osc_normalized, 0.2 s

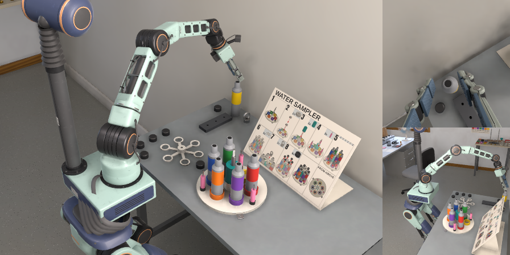R 747 172 221, 47 -16 -87, -31 -95 0, 49. Base. Camera -561 -1100 1264, 51 62 -59, 77 -64 0

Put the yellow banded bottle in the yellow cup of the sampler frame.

[-0.009, 0.001, -0.044, 0.011, -0.009, 0.000, 0.29, 0.000, 0.000, 0.000]
